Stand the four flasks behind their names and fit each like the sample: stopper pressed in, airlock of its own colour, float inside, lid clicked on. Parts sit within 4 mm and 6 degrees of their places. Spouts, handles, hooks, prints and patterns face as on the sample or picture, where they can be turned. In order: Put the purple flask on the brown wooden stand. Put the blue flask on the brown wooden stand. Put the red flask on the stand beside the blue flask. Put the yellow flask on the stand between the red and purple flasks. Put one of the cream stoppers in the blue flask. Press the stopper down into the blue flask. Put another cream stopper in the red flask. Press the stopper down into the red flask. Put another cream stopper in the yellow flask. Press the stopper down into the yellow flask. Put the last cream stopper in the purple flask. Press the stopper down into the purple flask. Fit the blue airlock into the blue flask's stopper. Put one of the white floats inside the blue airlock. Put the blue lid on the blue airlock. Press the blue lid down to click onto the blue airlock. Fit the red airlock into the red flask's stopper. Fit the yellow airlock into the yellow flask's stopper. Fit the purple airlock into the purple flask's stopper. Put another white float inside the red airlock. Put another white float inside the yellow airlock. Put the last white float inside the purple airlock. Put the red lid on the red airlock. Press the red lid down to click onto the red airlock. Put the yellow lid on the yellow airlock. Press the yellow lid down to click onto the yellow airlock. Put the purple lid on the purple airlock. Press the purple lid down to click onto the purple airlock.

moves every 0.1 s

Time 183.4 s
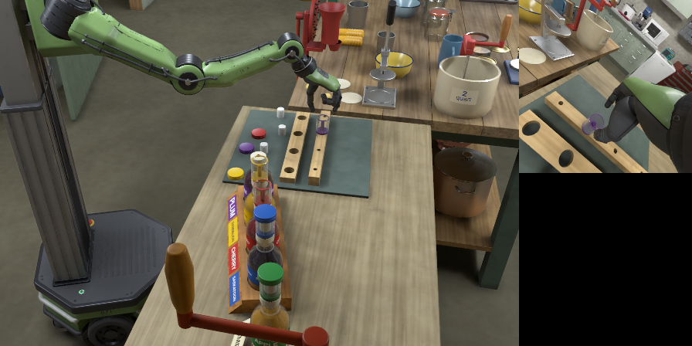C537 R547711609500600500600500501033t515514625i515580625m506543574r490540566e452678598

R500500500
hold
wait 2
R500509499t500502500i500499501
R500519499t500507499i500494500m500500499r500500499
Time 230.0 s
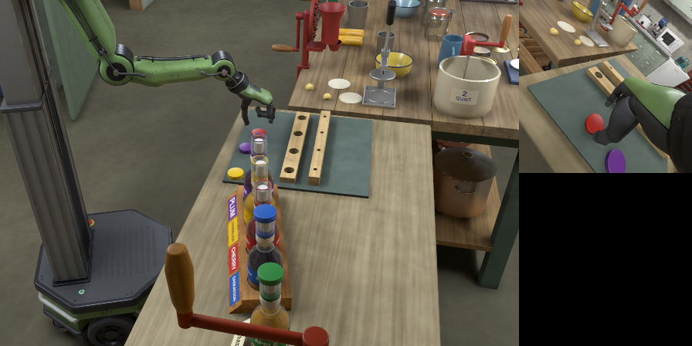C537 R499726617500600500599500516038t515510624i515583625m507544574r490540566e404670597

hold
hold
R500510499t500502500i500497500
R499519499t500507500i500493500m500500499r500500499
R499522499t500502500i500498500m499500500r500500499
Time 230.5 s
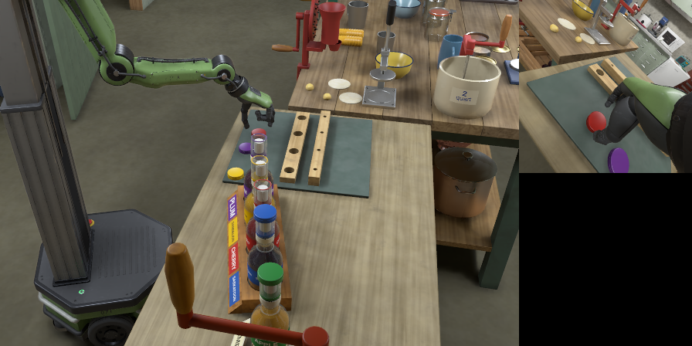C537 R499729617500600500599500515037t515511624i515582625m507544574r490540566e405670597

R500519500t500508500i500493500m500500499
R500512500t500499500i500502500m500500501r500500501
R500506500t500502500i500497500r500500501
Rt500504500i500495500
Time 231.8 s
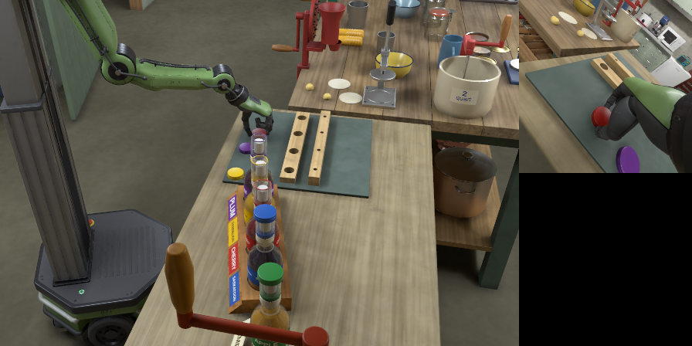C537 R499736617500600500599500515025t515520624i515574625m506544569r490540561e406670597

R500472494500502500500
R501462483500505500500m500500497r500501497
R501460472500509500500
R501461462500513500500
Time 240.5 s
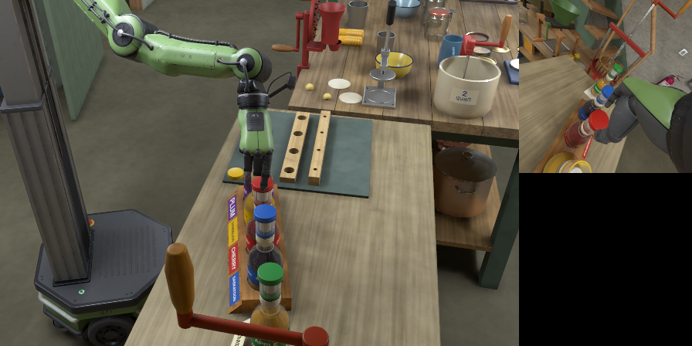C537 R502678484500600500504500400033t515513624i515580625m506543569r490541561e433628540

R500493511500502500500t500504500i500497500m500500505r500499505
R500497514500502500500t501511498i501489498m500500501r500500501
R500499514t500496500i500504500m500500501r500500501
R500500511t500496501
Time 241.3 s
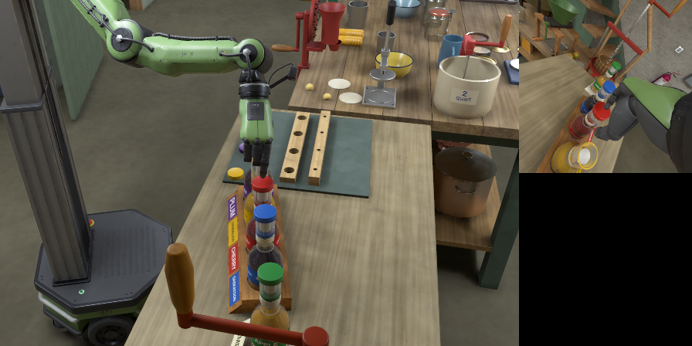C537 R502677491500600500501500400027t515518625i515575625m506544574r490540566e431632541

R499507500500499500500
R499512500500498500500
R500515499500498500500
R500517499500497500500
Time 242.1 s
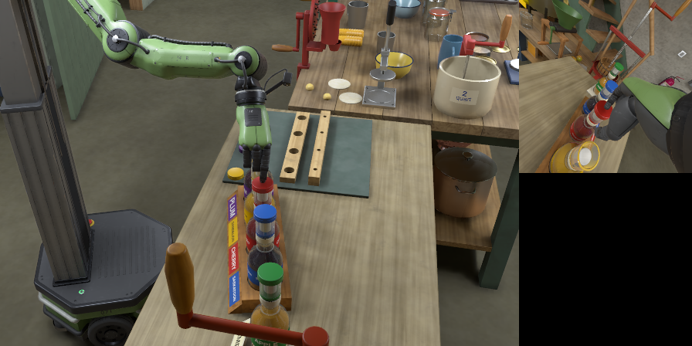C537 R502681491503600497506497400026t515518625i515575624m506544574r490540566e429633541

hold
R501514500504501503500i500502502
R502506501504503503500
R502499500504504502500
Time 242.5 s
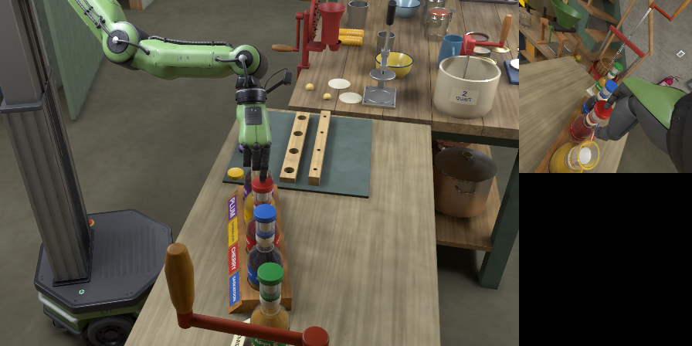C537 R502680491502600497505497400027t515518625i515575626m506544574r490540566e429634541

R501491501503504502500i499501501
R497484506502506501500
R493481514501509500500t500498500i500502500
R485493527500513500500t500492500i500507499
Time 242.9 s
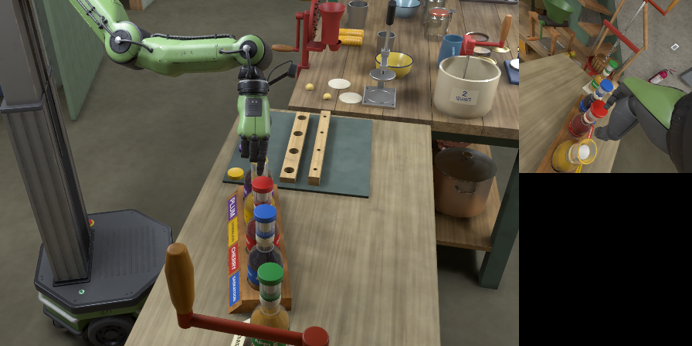C537 R500675493500600500496500400028t515518625i515577627m506544574r490540566e430633541

R478507537500517500500
R474515542501518500500
R474517544501516501500
R477518545
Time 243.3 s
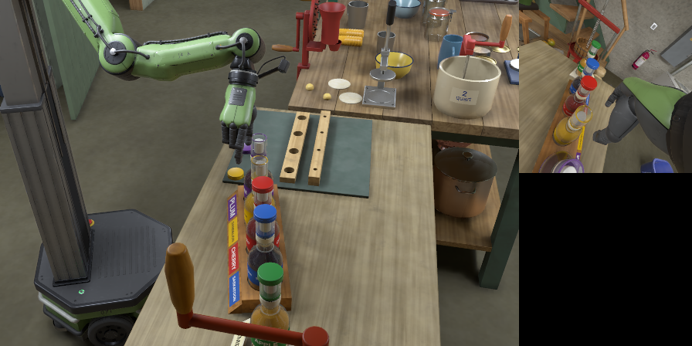C537 R490679510500600500472500404038t515510625i515584626m506544574r490540566e424641543

R480519544500499500500
R485518537500490500500
R490515528501484501500
R495513522501481501500
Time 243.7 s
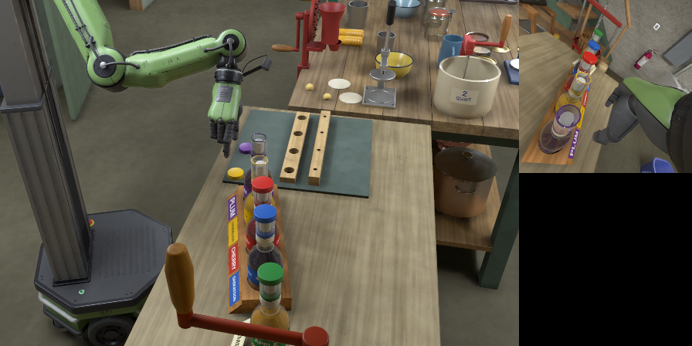C537 R484686524501600499479499402039t515510625i515584626m506544574r490540566e414650546

R498512519501481500500
R499511518500481500500
R498511518500481500500
R498511517500481500500
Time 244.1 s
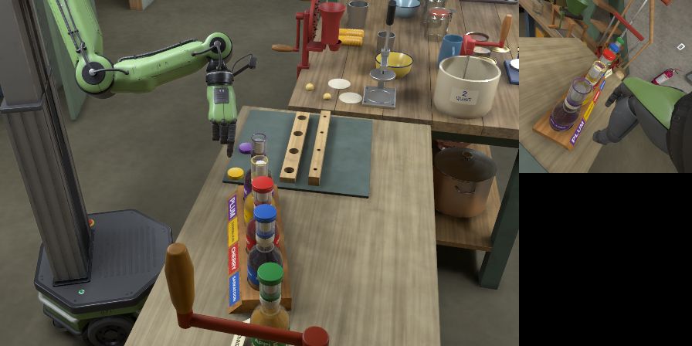C537 R482691533500600500511500401039t515510625i515584626m506544574r490540566e406654546

R499511517500481500500
R501512517500481500500
R501512517500482500500
R501513518500482500500
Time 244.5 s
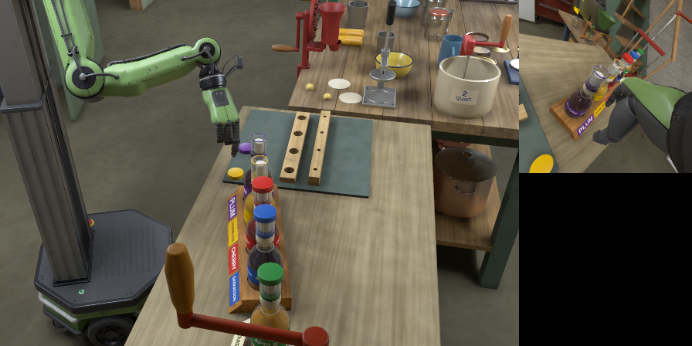C537 R482696539500600500538500407039t515510625i515584626m506544574r490540566e400657546

R501514518500481500500
R502514519500481500500
R502515520500481500500
R502516521500481500500
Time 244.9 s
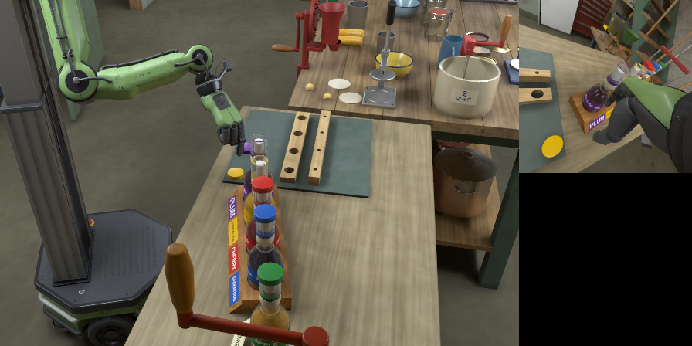C537 R482702547500600500562500422039t515510625i515584626m506544574r490540566e394659548

R502518522500482499500
R502519524501482499500
R502521526500481500500
R502525526500481500500
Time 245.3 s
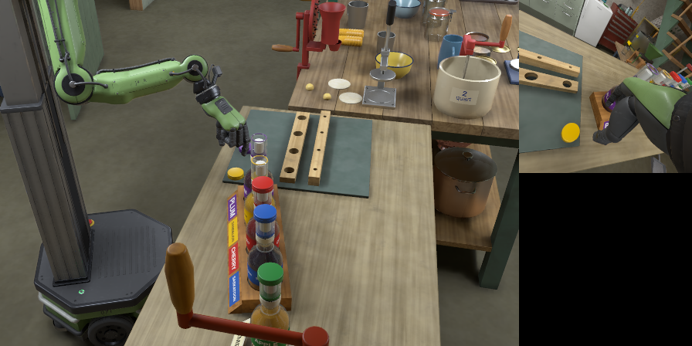C537 R483710557500600500581500441039t515510625i515584626m506544574r490540566e390663553

R502530525500482500500
R501533518500486500500
R500532511500490500500
R500522505
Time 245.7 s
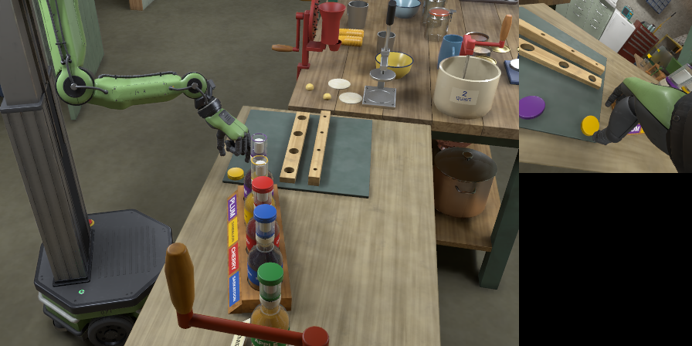C537 R483723565500600500592500460039t515510625i515584626m506544574r490540566e388667560

R500511501500498500500
R500504500
hold
R500500501
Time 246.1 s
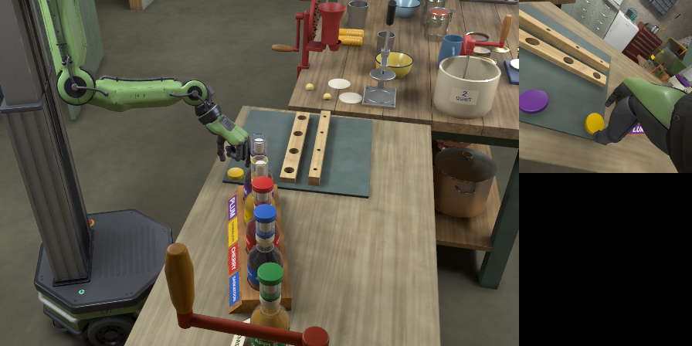C537 R483726565500600500592500462039t515510625i515584626m506544574r490540566e388667561

hold
hold
hold
R500509500500499499500t500503500
R499518499500498499500t501508500i501495500m500500499r500500499
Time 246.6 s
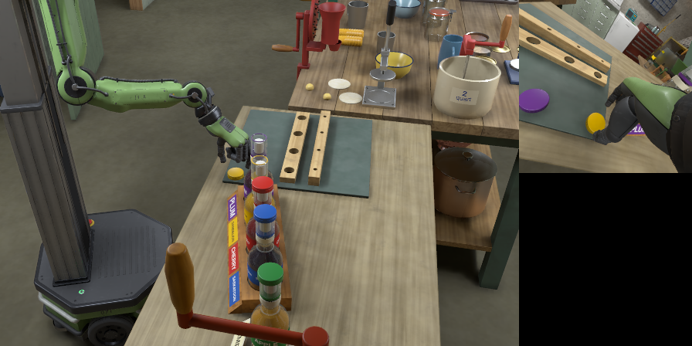C537 R483729565500600500593500463037t515512625i515584626m506544574r490540566e388667562

R499522499500497500500t500503500i500498500m499500500r500501500
R500519500500497500500t500504500i500497500
R500512500t500498500m500500501r500500501
R500505500t500503500i500496500
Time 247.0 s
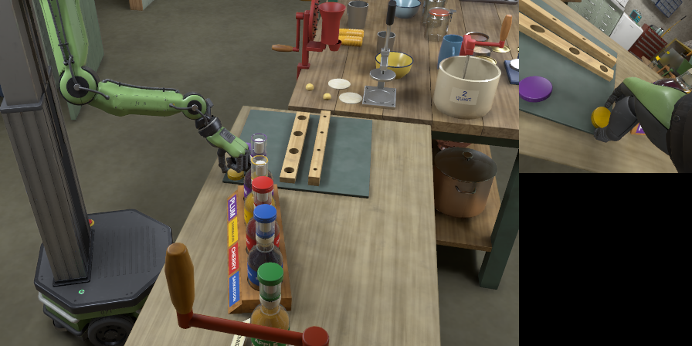C537 R483735565500600500594500466031t515516625i515580626m506544574r490541566e389668564

R500502500t500504500i500495500
Ri500495500
Rt500504500i500494500r500500499
R500501500t500501500i500498500
Rt500506499i501493499m500500499
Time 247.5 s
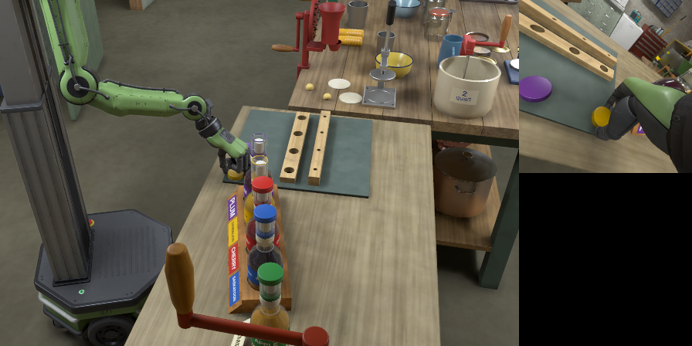C537 R483736565500600500594500466027t515518625i515576626m506544575r490540566e389668564

Rt500512498i501488498m500500497r500500497
Rt501515497i502485497
Rm500500497r500500497
R500498500t501515497i502484497m500500497r500500497
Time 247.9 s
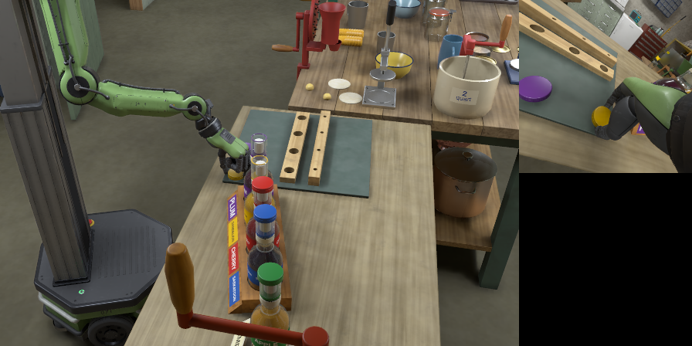C537 R483736565500600500594500466024t515520624i515575626m506544571r490540563e389668564

R499486499500502500500m500500497
R500472497500505500500m500500497r500500497
R499462489500510500500
R498458481500515500500m500500497r500501497
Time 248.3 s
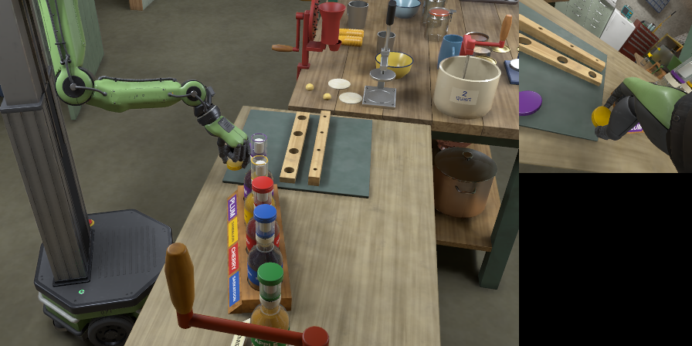C537 R483723561500600500590500456024t515520624i515575626m506544568r490540559e388667560

R497462477500517500500
R497468477500518500500m500500497r500501498
R498473478500518501500
R498475479500518501500t502515497m500501498r500501499
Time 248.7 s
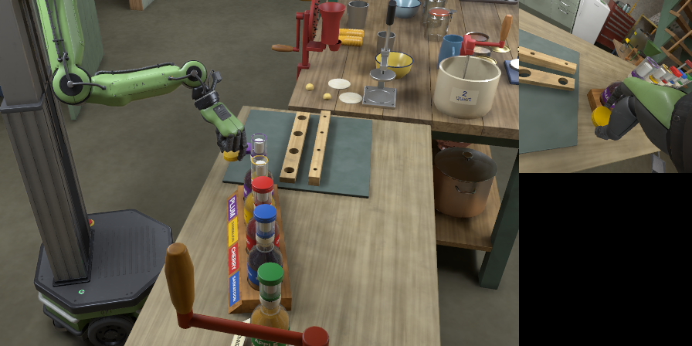C537 R482710552500600500575500434024t515520624i515575626m506544564r490542557e390662551

R498477481500518500500
R498479481500518500500
R499480483500518500500
R499482484500518500500
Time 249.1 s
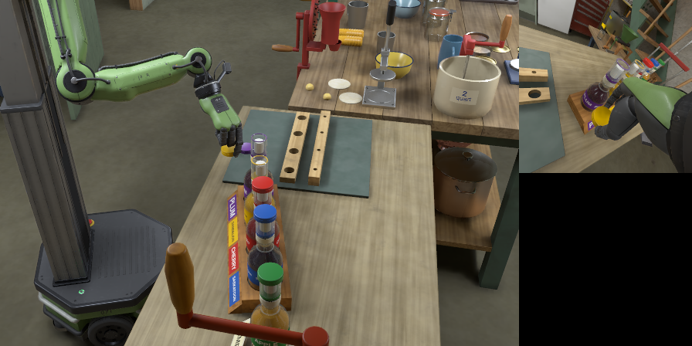C537 R481701544501600500555500416025t516520624i515575626m506545563r490542557e394659547

R499483485500518501500
R500483484500518501500
R501484485500519500500
R501484485500519500500
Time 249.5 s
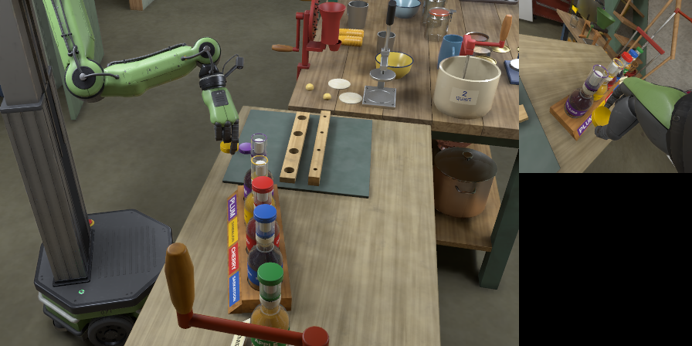C537 R481695538501600500530500404025t516520624i515575626m506545563r490542557e400656546

R502484485500518500500
R503484484500518500500
R504484484500518500500
R505483482500518500500
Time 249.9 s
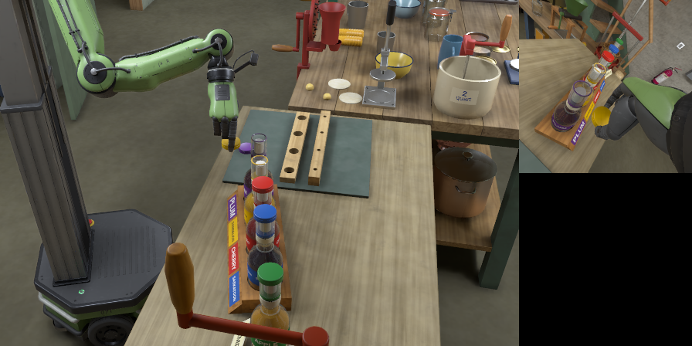C537 R483688532501600500503500400025t516520624i515575626m506545563r490542557e408653546

R508481479500517501500
R512478475500516501500
R518475469500510500500
R523473464499502500500
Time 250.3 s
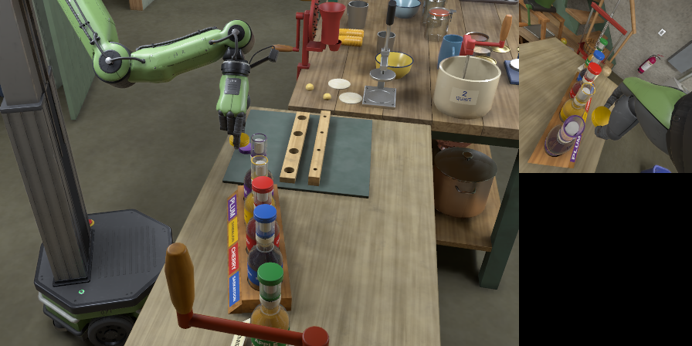C537 R490679520500600500485500401025t516520624i515575626m506545563r490542557e419646545

R526475462499494500500
R526481464500490499500
R520499474500490499500
R512515485499491499500
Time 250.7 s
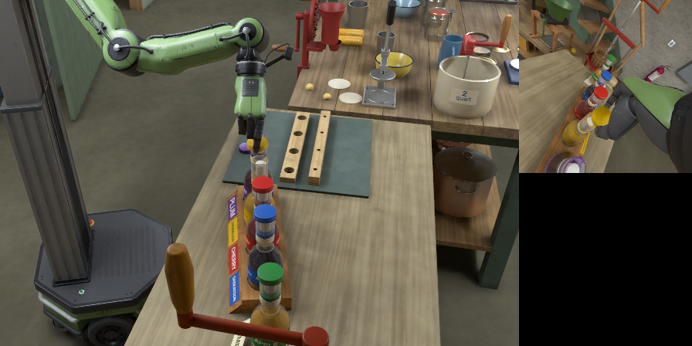C537 R499674507500600500496500400025t516520624i515575626m506545563r490542557e427638543

R505517494
R501509499
R500504501500499500500
R500502501
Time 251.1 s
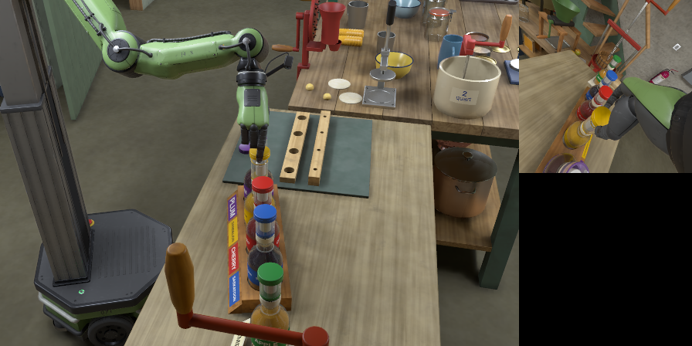C537 R500678506500600500500500400025t516520624i515575626m506545563r490542557e427639543

hold
hold
hold
R500505501500499500500
R500509501
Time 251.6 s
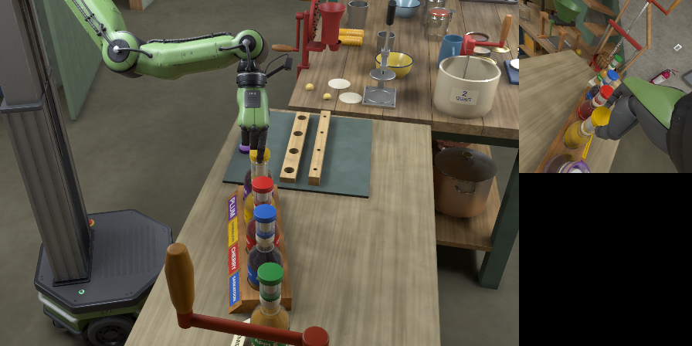C537 R500680506500600500501500400025t516520624i515575626m506545563r490542557e426639544

R500509501500499500500
R500506500500499500500
R499505500
R499504500500499500500
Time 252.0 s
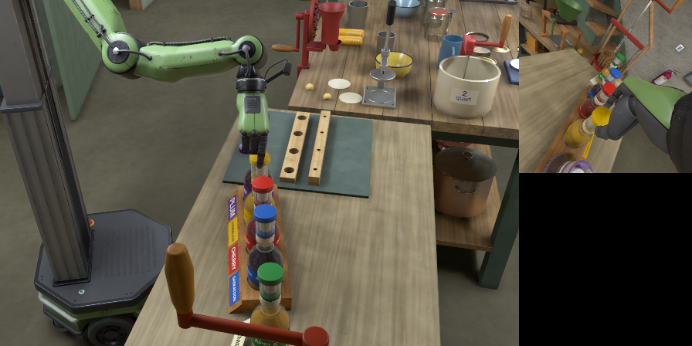C537 R500682506500600500502500400025t516520624i515575626m506545563r490542557e426640544

R500502500
hold
hold
hold
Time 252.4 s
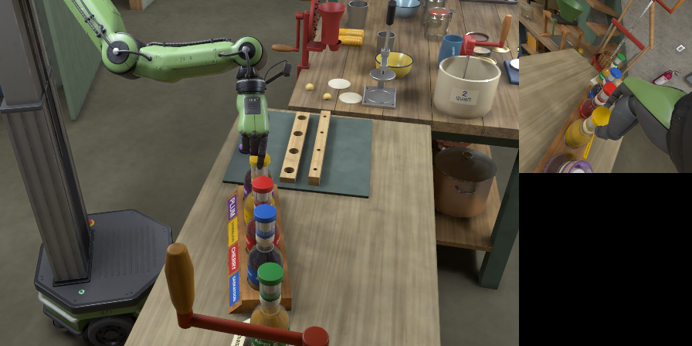C537 R500683506500600500503500400025t516520624i515575626m506545563r490542557e426640544

Rt501508499i500492499
R500500500t501500500i500499500
Rt500498500i500501500
R500499500t500497500i501503500
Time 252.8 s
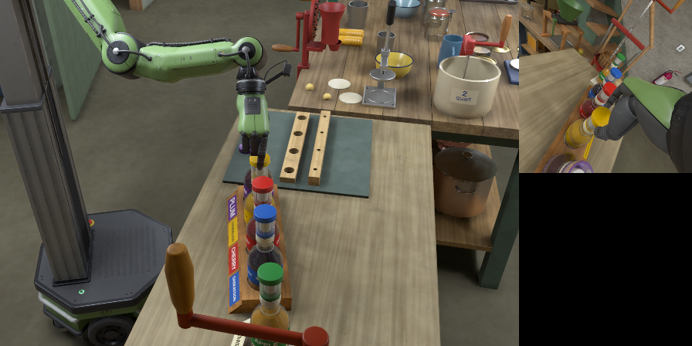C537 R500683506500600500503500400028t516518625i515576626m506545563r490542557e426640544

R500495501500501500500t500497500i501504500
R500490501t499494500i500505500m500499503r500499502
R500488500500502500500t499495500m500499506r500499505
R499489501t499503500i499495500m500499510r500498509
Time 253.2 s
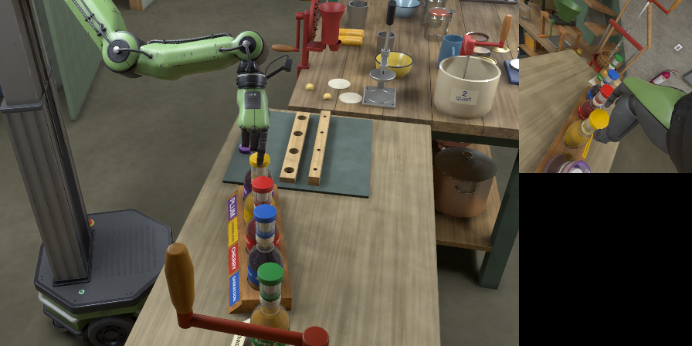C537 R500679506500600500501500400035t515513625i515581626m506544568r490541560e426639544

R500491506500500500500t500515498i500487498m500500507r500499506
R500494510500498500500t500504500i500498500m500500505r500499504
R500497513500497500500t501511498i501489498m500500501r500500501
R500498513500497500500t500496501i500503501m500500501r500500501
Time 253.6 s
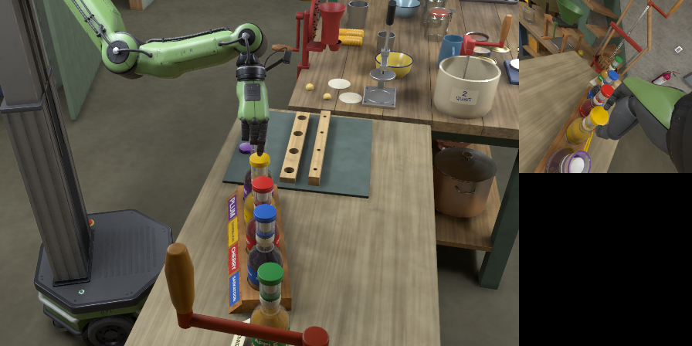C537 R500677510500600500503500400018t515524624i516570625m506543574r490540565e426640544

R499500511500497500500
R500501507
R500502504500499500500
R500503502500499500500
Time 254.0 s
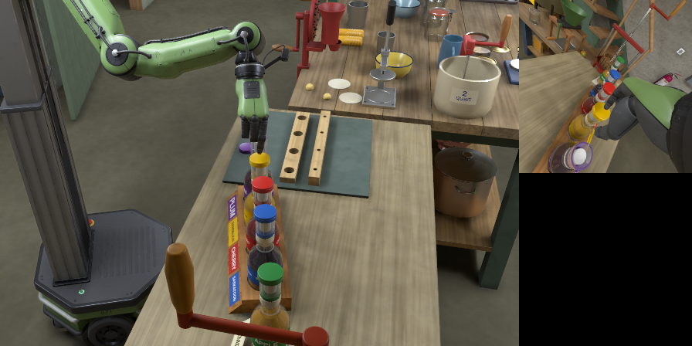C537 R500677513500600500506500400026t515519625i515575626m506543574r490540566e425641544

R500506501
R500508501500499500500
R500511500500498500500
R500514500500497500500
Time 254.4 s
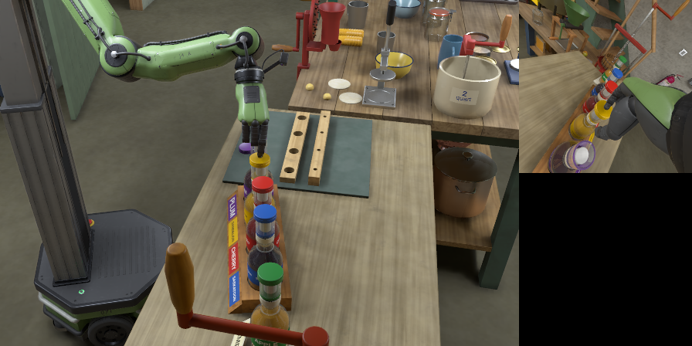C537 R500680513501600499508499400025t515519625i515575625m506543574r490540566e424642545

R500518500500496501500
R501522500501496501500
R502523500
hold
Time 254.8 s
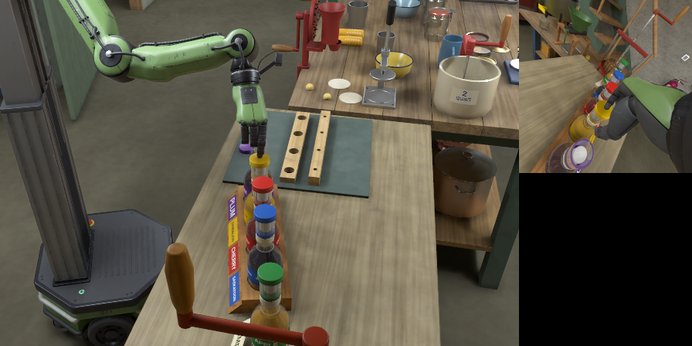C537 R499681513503600497513496401025t515519625i515574625m506543574r490540566e422643544

Ri500501501
hold
R503520501i500502501
R503514501504502504500
R503506501504504504500i499502502
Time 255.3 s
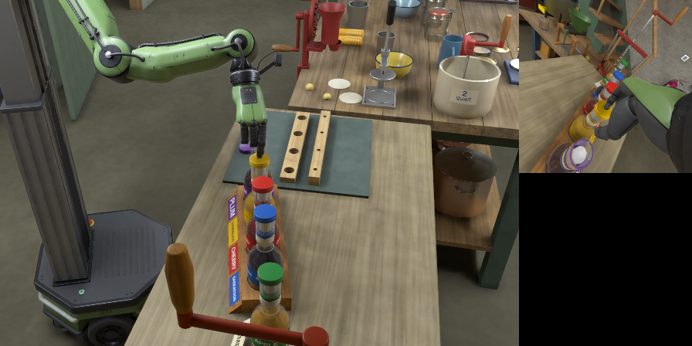C537 R499680513502600497512496401025t515519625i516574625m506543574r490540566e422643544

R503498501504505503500i499503502
R503491503503504501500
R501483510
R499479520501498500500t500498499i500501499
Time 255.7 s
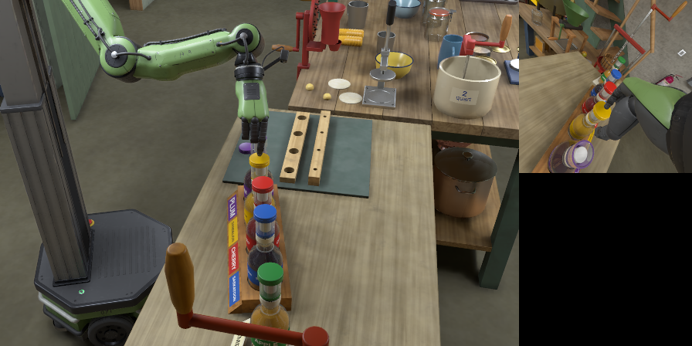C537 R500677514500600499507499400027t515519625i515577627m506543574r490540566e424642544

R497488534500491501500t500492500i500506499
R495499545500485501500t500492500
R495505546500482500500
R496505542500481500500
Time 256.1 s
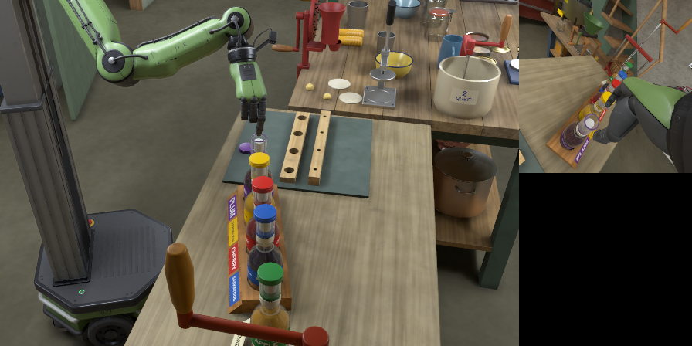C537 R498674531500600499526499403037t515511625i515583626m506543574r490540566e420648547

R497506539501481500500
R498508537501481500500
R498510536500481500500
R497512534500481500500
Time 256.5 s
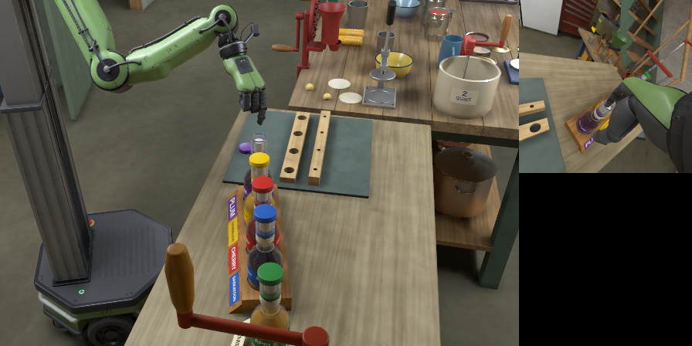C537 R496677544500600500549500413038t515511625i515583626m506543574r490540566e414654551

R497514533500481500500
R497516533500481501500
R497519532500481501500
R498521532500481500500
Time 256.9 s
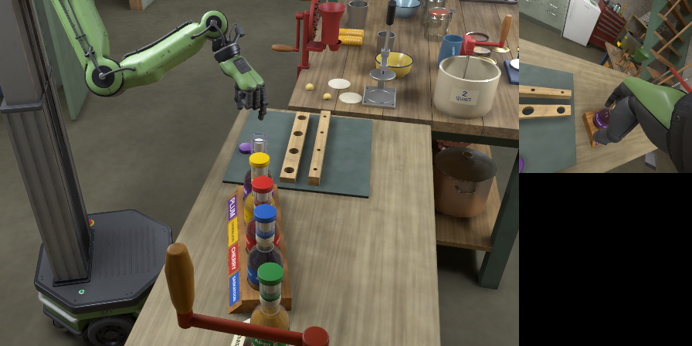C537 R494684559499600500574500433038t515511625i515583626m506543574r490540566e408660557

R497525532501481499500
R497528532501481500500
R497531532500481500500
R497534533500481500500
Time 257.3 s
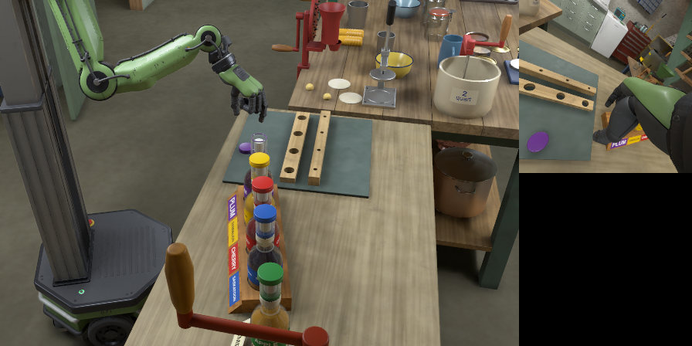C537 R493695573500600500590500456038t515511625i515583626m506543574r490540566e401666564

R496537535500481500500
R496538538500481500500
R496540539501482500500
R496541538501484499500
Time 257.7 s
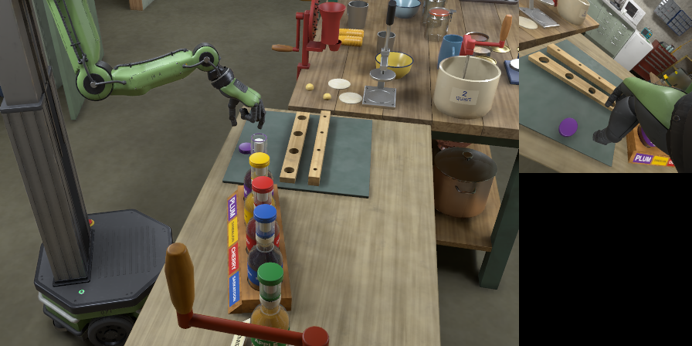C537 R491712588499600500598501482038t515511625i515583626m506543574r490540566e396670575

R497538530500487499500
R497532520500491500500
R499521510
R500510503
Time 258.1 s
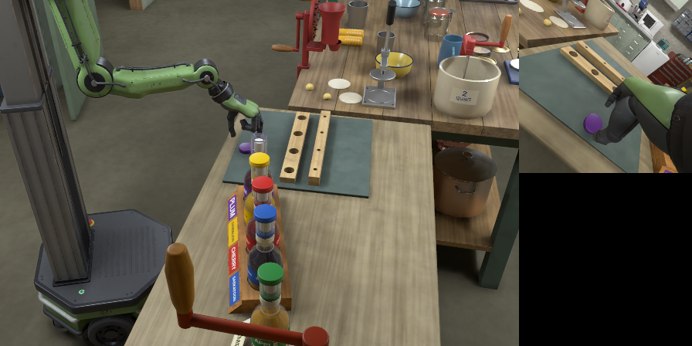C537 R490725597500600500600500496038t515511625i515583626m506543574r490540566e394672583

R500504501
hold
hold
hold
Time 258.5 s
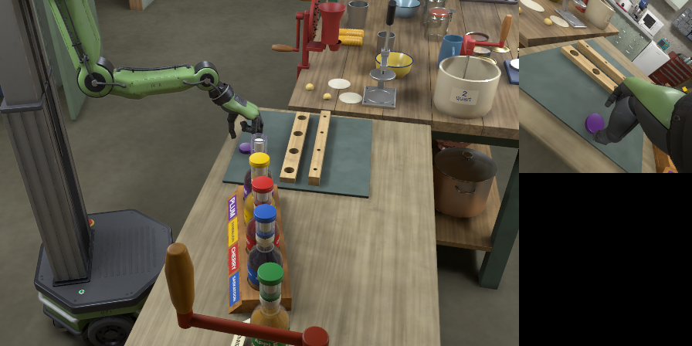C537 R490726597500600500600500496038t515511625i515583626m506543574r490540566e394672583

R500509499t500504500i500498500
R500519499500499500500t501509499i501493499m500500499r500500499
R500522500t500503500i500498500m500501500r500500501
R500519500500499500500t500499500m500501500
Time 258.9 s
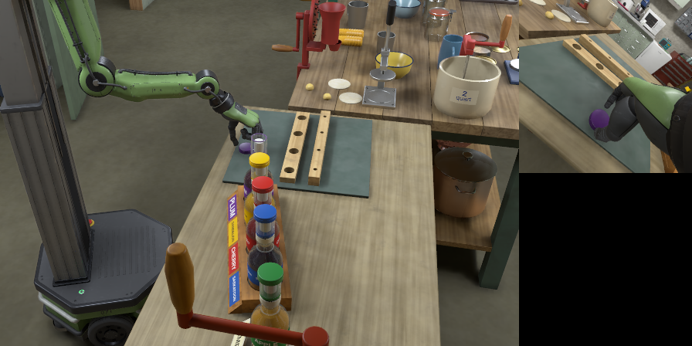C537 R490733597500600500600500497031t515516624i515579625m506544574r490540566e394672584

R500512500m500500501r500500501
R500505500t500503500i500495500
R500501500t500505500i500495500
R500501500t500505500i500495500
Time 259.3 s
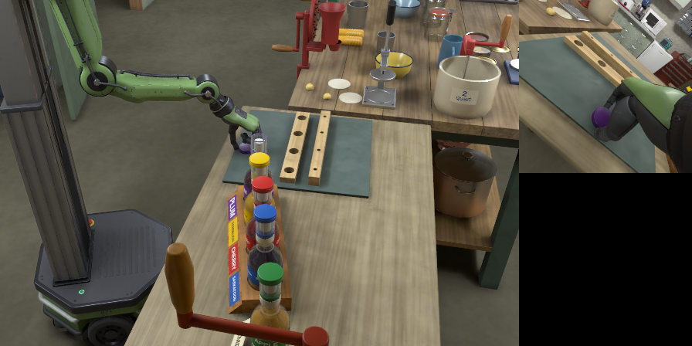C537 R490736597500600500600500497028t515517625i515576626m506544575r490540567e395672584

Rt500504500i500494500
R500501500t500502500i500497500m500500499
Rt500507499i501491499m500500498r500500498
Rt501513497i502487497m500500497r500500497
Rt501514497i502485497m500500497r500500497
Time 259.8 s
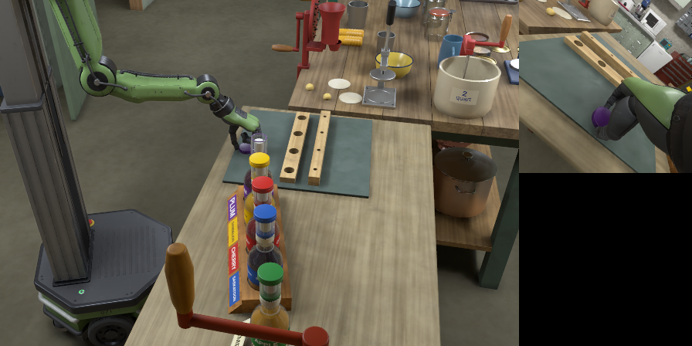C537 R490736597500600500600500497025t515519624i515575626m506544573r490540565e395672584

Rt501515497i502484496m500500497r500500497
R500498500i501484497m500500497r500500497
R500485498500501500500m500500497r500500497
R501470495500503500500m500500497r500500497
